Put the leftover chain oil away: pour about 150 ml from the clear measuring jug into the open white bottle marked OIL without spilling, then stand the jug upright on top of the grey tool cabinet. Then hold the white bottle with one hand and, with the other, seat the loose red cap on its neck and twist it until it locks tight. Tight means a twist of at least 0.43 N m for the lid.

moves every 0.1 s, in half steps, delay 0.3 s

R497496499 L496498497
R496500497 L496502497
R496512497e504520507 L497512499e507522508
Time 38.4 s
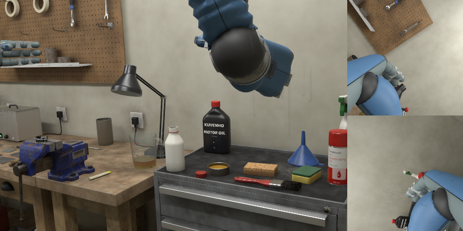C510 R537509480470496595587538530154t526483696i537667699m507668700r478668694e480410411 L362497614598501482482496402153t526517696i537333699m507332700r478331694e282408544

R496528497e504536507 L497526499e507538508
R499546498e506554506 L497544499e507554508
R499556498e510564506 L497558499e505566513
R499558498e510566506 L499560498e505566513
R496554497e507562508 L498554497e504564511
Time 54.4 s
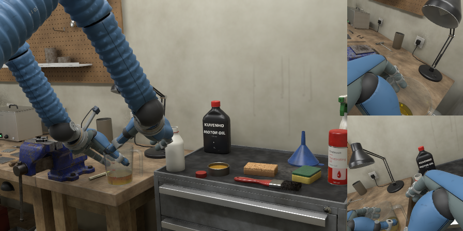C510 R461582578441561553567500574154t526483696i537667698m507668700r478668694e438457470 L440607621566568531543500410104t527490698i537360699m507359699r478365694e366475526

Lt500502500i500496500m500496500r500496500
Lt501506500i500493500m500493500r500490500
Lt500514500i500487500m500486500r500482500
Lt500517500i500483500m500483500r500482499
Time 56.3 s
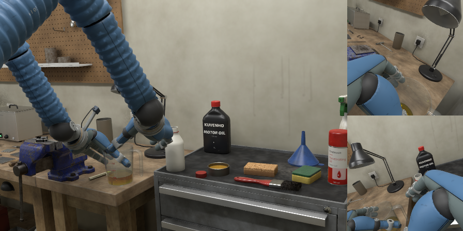C510 R461582578441561553567500574154t526483696i537667698m507668700r478668694e438457470 L440607621566568531543500410150t526513698i537337699m507337700r478336694e366475526

R477500541e528522505 L479424496e446452526
R469502559 L471410505
R461504574 L458406519
R459508583e495548535 L445412533497502499500
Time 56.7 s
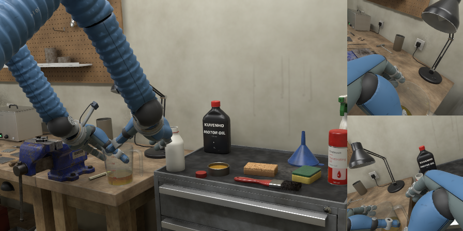C510 R460583581441561553567500574154t526483696i537667698m507668700r478668694e440458470 L438600620566568532543501410150t526513698i537337699m507337700r478336694e359468530

R461512586e512552530 L431424545
R466516583e514556529 L422436553
R471520576 L414450555
R475520562 L413460553
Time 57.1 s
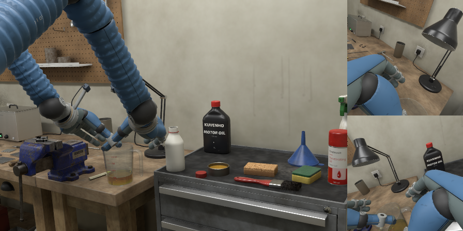C510 R453585594440561552566501575154t526483696i537667698m507668700r478668694e440463473 L430585625566568532543500410150t526513698i537337699m507337700r478336694e349456530

R482516545 L417470549
R488508527 L431476541
R497504511501504497500 L449484528
L469488515
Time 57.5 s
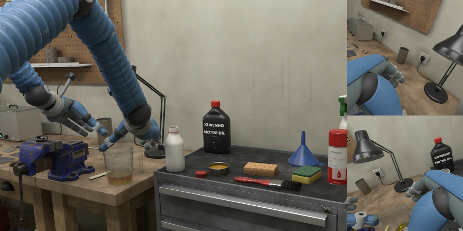C510 R449588606440561552566501575154t526483696i537667698m507668700r478668694e442469477 L418578634566568531542500409150t526513698i537337699m507337700r478336694e338451534

hold
R500496496
hold
L499496498
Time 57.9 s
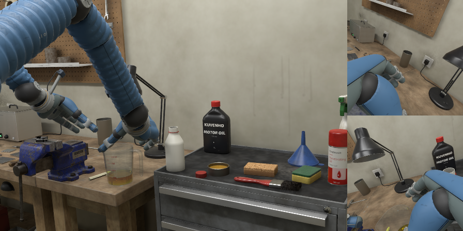C510 R448590609442562553567500574154t526483696i537667698m507668700r478668694e440472479 L409576639567568530542499409150t526513698i537337699m507337700r478336694e328449539

hold
R499494498
R499488503
R501478513501498502500
